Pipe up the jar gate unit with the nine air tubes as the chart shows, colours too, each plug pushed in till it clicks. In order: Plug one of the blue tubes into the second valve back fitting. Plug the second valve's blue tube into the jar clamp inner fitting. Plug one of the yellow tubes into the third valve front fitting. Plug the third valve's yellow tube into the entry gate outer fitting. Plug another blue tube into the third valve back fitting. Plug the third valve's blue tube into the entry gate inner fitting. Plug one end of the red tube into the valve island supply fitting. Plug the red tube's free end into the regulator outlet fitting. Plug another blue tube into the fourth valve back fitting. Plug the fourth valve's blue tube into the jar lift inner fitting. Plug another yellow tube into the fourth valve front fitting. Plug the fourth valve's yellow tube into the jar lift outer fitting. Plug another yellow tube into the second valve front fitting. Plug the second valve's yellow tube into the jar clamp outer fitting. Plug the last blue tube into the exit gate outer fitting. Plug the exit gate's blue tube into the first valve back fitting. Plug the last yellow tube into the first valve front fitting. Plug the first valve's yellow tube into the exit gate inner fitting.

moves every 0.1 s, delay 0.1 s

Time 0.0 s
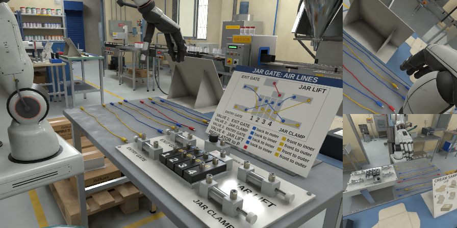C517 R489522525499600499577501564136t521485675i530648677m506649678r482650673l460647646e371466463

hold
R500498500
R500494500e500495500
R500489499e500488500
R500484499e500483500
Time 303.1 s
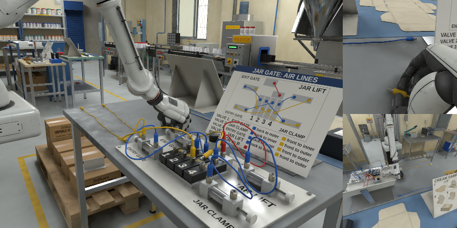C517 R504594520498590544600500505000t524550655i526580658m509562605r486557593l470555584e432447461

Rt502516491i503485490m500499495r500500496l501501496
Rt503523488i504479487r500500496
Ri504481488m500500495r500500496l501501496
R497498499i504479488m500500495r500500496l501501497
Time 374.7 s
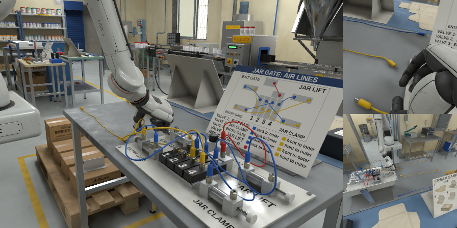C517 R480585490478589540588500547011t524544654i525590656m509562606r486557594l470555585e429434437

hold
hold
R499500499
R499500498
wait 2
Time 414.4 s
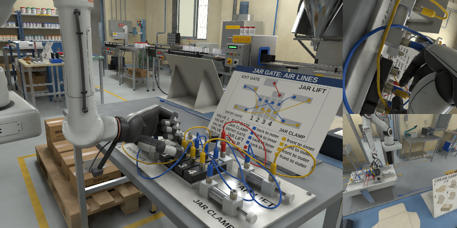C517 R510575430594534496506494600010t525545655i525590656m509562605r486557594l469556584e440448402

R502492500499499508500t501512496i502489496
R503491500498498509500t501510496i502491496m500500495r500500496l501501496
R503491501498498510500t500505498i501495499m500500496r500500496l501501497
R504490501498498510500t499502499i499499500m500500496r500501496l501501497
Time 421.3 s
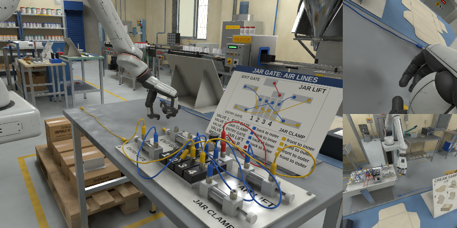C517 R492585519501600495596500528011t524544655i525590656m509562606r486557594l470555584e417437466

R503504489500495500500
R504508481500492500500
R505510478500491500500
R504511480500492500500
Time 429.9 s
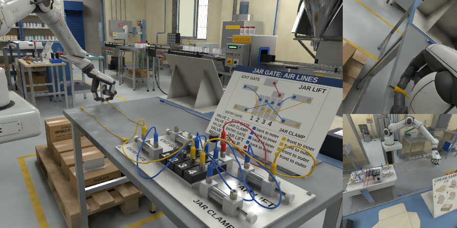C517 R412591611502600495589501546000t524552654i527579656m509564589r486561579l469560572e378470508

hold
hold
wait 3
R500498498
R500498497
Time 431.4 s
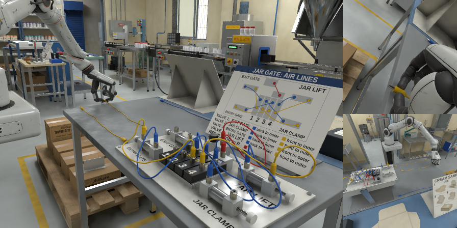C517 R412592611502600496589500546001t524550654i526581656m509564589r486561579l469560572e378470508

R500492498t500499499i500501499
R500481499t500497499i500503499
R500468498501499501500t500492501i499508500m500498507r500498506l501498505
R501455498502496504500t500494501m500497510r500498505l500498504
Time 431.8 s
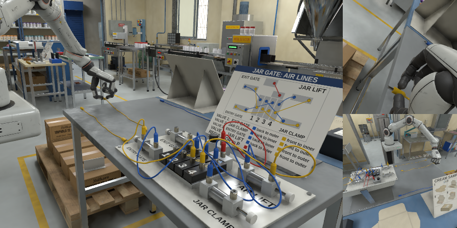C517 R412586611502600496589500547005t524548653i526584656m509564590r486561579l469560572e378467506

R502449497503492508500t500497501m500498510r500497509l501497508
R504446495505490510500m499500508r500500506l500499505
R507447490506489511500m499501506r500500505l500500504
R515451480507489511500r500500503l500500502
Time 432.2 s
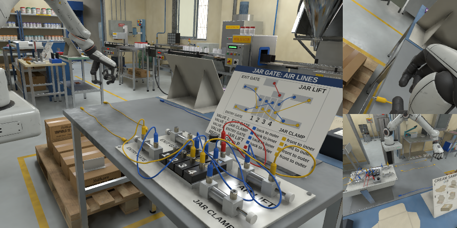C517 R412565610491600502582506557011t524543655i525590656m509561603r486558589l469557580e381451497

R521459471507490510500r500500503l501500502
R525473465507492507500r500499502l501500502
R526485463507494505500r500499502l501500502
R524493464507496503500
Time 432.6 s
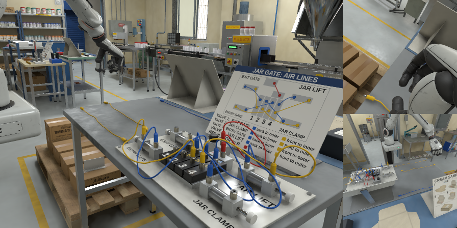C517 R420550598479597511572508569011t524543655i525590656m508562605r486558593l469557583e387434481

R521497468506498501500l500499501
R519499471505499499500
R520499470505500497500
R522499467506501495500
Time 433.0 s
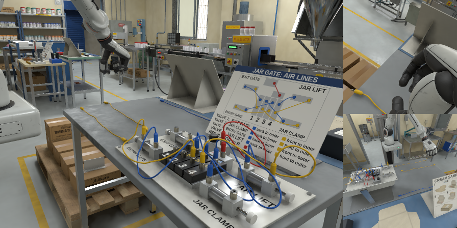C517 R429549585479596520570501572011t524543655i525590656m508562605r486557594l469556584e391427470

R521499467505501493500
R515499475503501494500
R509499485501501495500
R507500489500502495500
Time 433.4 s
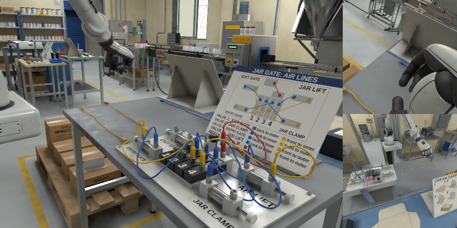C517 R436548574487596527570490570011t524543655i525590656m508562605r486557594l469556584e391423462

R507500489500502496500
R507500488500501496500
R507499488500501496500
R506499488500501496500
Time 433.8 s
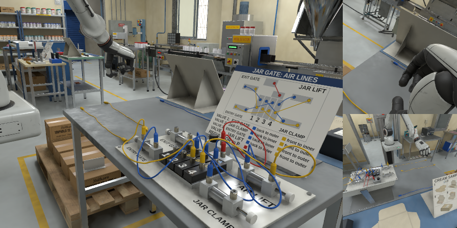C517 R440548570494596527571485569011t524543655i525590656m508562605r486557594l469556584e390422459

R507500489500501496500
R512500482500503492500
R518499471499505487500
R521498465496505484500
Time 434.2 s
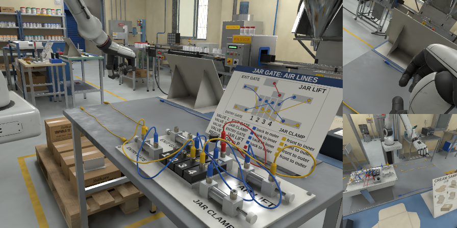C517 R445548563505596527571478567011t524543655i525590656m508562605r486557594l469556584e389420457

R521499466494505483500
R520501469492506483500
R519504469489507485500
R518506471487507486500
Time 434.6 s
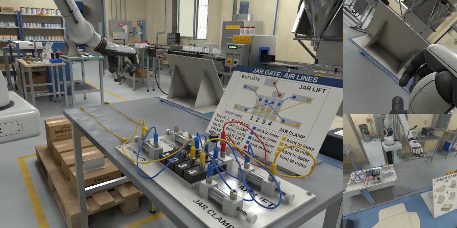C517 R455548548530594517570467564011t524543655i525590656m508562605r486557594l469556584e387419453

R517509474486506487500
R515513476485506489500
R514515478485506491500
R513518480484506492500
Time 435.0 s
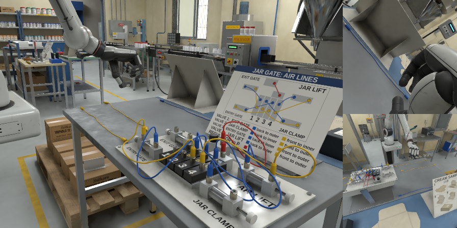C517 R463552536546589495570468564011t524543655i525590656m508562605r486557594l469556584e387420457

R513520482483506492500
R511523484482506494500
R510525486482505495500
R509527488482505495500
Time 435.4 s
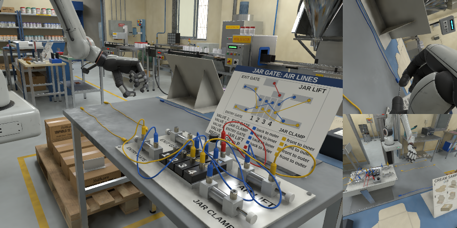C517 R468561527552580469573478565011t524543655i525590656m508562605r486557594l469556584e391426468

R508530489483505496500
R508532489483505497500
R508534488483505498500
R508531489486505499500
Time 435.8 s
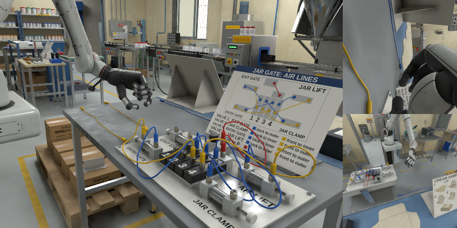C517 R472574520551566445577492563011t524543655i525590656m508562605r486557594l469556584e396438483

R507526491491503499500
R504517493495501500500
hold
R500499499501500500500
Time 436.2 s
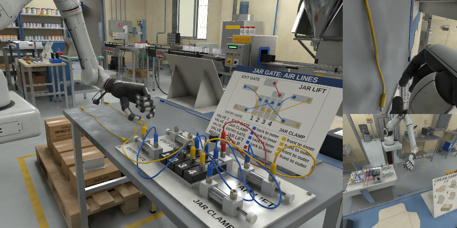C517 R474583516549557434580500560011t524543655i525590656m508562605r486557594l469556584e400450492

hold
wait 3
R500500499
hold
hold
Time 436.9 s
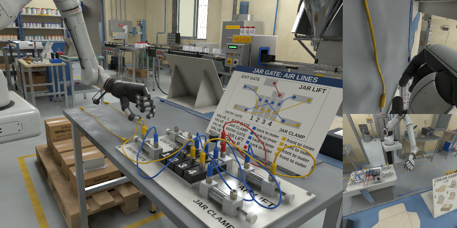C517 R474583516549558435580500560011t524543655i525590656m508562605r486557594l469556584e400450492

hold
R501496498
R502494496500501500500
R503495494500506500500
R503498493500512500500
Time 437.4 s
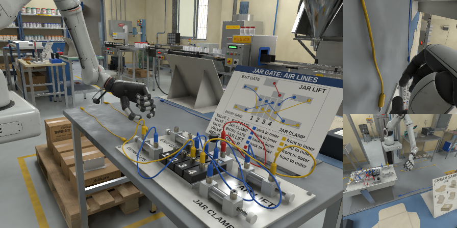C517 R475582516549558435580500560011t524543655i525590656m508562605r486557594l469556584e400449491

R503499495500516500500
R502500496500517500500
R502500497499518500500
R502500497499518500500
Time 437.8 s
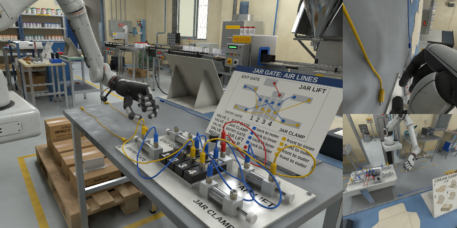C517 R475582513533558426591499541011t524543655i525590656m508562605r486557594l469556584e402453493

R502500497500517500500
R502500496500517500500
R503500496499518501500
R503501496499517501500
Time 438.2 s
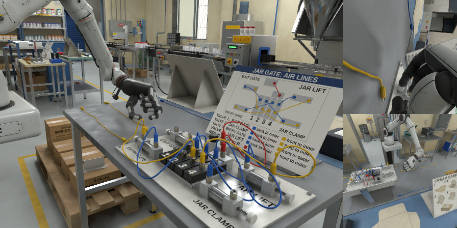C517 R475582512512559420599499515011t524543655i525590656m508562605r486557594l469556584e406461496

R504502493499512500500
R504502491500507500500
R502501493500504500500
hold
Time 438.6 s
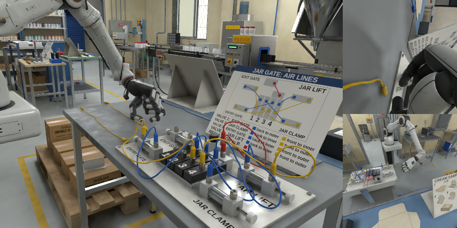C517 R476583510497558419600500496011t524543655i525590656m508562605r486557594l469556584e411467497

R500499500
hold
R500500498500499500500
R500507495499497500500
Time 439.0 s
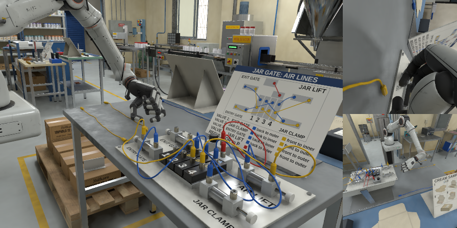C517 R476583509495558419600500494011t524543655i525590656m508562605r486557594l469556584e411467497

R500513493498495500500
R500515494
R500514496
R500511497
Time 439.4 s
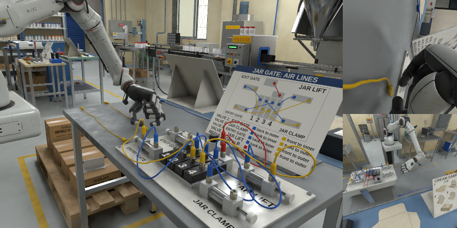C517 R476588507499556417600500499011t524543655i525590656m508562605r486557594l469556584e411469498

R500507498
R500505499
R500503499
hold
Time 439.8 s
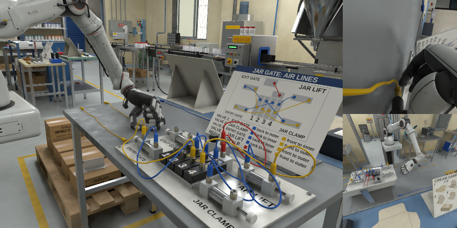C517 R476592507499556417600500499011t524543655i525590656m508562605r486557594l469556584e412472499

Ri499499500
hold
Rt502501500
Rt502503500i500497500
Rt501505500i500495500
hold
Ri501495500
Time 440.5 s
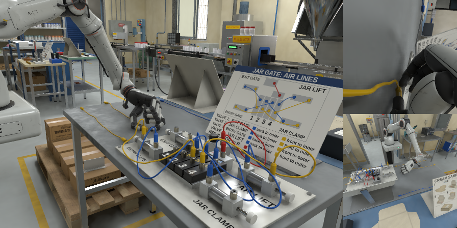C517 R476592507499556417600500499008t523545654i525589657m508561605r486557594l469556584e412472499

Rt501502500i501495500
Rt501502500i501494500
Rt501503500i501494499
Rt500503500i500494499
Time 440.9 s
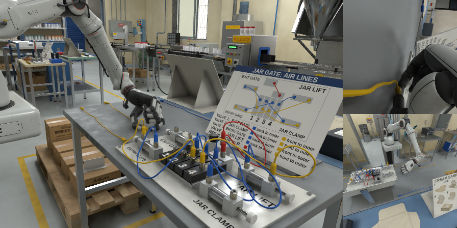C517 R476592507499556417600500499003t524549655i525585657m508561605r486557594l469556584e412472499

Rt500503500i500494499
Rt500503500
Rt501506497i501492496m500500499r500500498l501500499
Rt502515492i503484491m500500496r500500496l501501496
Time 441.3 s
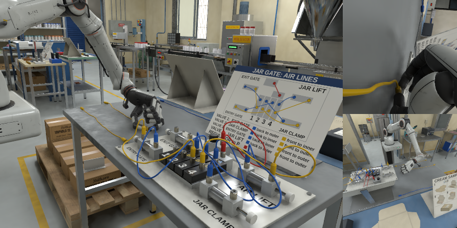C517 R476592507499556417600500499000t524551655i525582657m509561605r486557594l469556584e412472499

R498500498t504521488i505478486m500500495r500500496
R499496498m500500495r500500496l501501496
R499490498t504522488i505478487m500500496r500500496l501501497
R501477497501502498500t503518490i504481489m500500496r500501496l501501497
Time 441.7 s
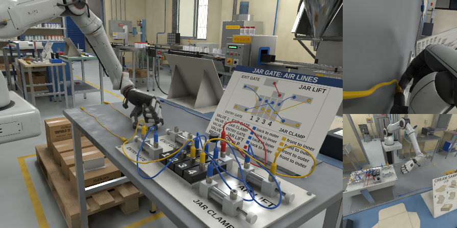C517 R476592507499556417600500499000t524552654i526580656m509561599r486557589l470557580e412472499

R501465496503505496500t502514493i503485492m500500496r500501496l500501497
R502456495505508493500t501511495i502488494m500500496r500501496l500501497
R502452494506511490500t502513493i503486492m500500496r499501496l500501497
R502455492507513488500t502516492i503484491m500500496r499501496l500501497
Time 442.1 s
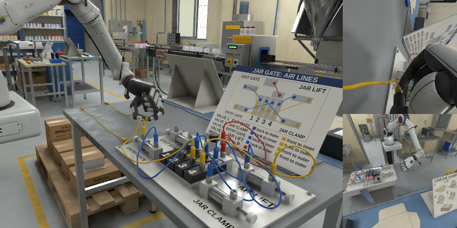C517 R476578506498560420600494492000t524552655i526580657m509562594r486558584l470558576e410462494

R503460490507513488500t503518490i504482489m500501497r499501497l500501497
R505464486506513488500t503520489i504480488m500502498r500502498
R507468482506513488500t504522487i505478486l500500499
R508474478506513489500r500502499
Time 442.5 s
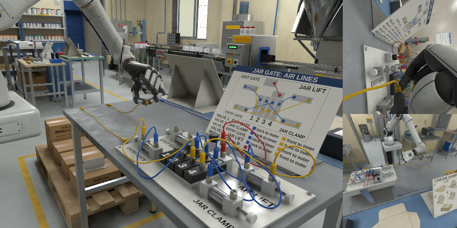C517 R477561502496570429594477473000t524552655i526580657m509563590r486559580l469560572e409450488

R509479476506513489500
R510484474506513488500
R511487473506513488500
R511491472506513488500
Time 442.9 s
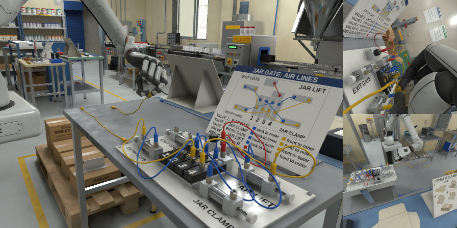C517 R481553493497578438581466453000t524552654i526580657m509563589r486561579l469559572e409443481

R510495472506513488500
R510497472506513488500
R511498472506513488500
R511498473507512488500
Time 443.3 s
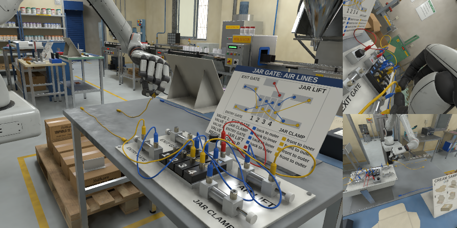C517 R486551482501584446563458435000t524552654i526580657m509563589r486561579l469559572e412440475

R510498474507512488500
R509498474506512488500
R510498473506512488500
R510498473507512488500
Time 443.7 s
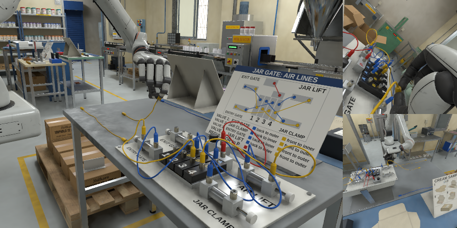C517 R490550471508589455541456420000t524552654i526580657m509563589r486561579l469559572e414437469

R510499473507513488500
R510498473507512488500
R510498473507512489500
R510498473507512489500
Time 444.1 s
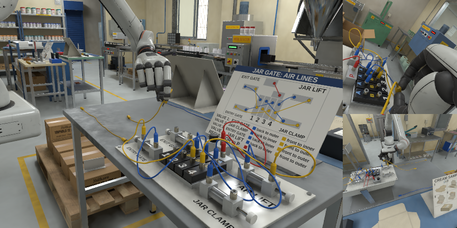C517 R495550460517591463517460410000t524552654i526580657m509563589r486561579l469559572e416435463

R511498473507512488500
R510498472507512488500
R510499470507513488500
R512499469507513488500
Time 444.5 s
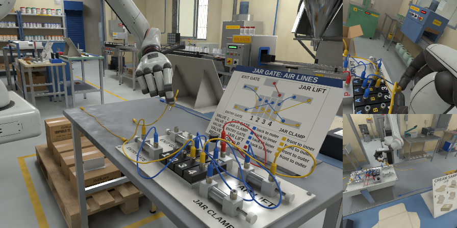C517 R500550448527591468494469405000t524552654i526580657m509563589r486561579l469559572e418432457

R512500469507512488500
R512503467507512488500
R512509468507512488500
R510522475507512488500
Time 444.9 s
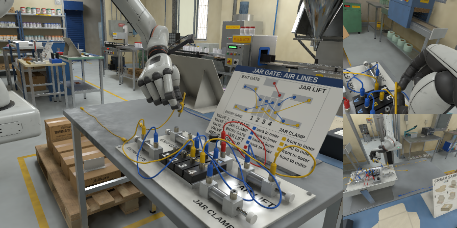C517 R506551435539588472471483406000t524552654i526580657m509563589r486561579l469559572e420431450

R505534485506511488500
R500535497505509491500
R496528506504506494500
R496515507502503497500
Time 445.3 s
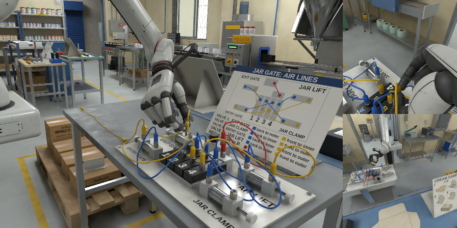C517 R510563427548583473454497411000t524552654i526580657m509563589r486561579l469559572e427436449

R497505502
hold
R499499499t503519490i504480489m500501499
Rt502515493i503484492m500501497r499502498l500501499
